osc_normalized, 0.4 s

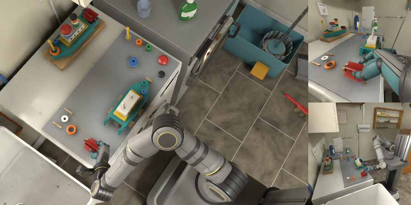R 510 142 56, 69 0 -72, 1 -100 0, 6, tips 13 26 104, 13 51 105, 6 37 54. Base. Camera 244 220 1264, 14 -28 -95, -82 -57 5

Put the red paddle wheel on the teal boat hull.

[-0.050, -0.393, 0.207, 0.000, 0.000, 0.000, 1.00, 0.000, 0.000, 0.000, 0.000, 0.000, 0.000, 0.000, 0.000, 0.000, 0.000, 0.000, 0.000]
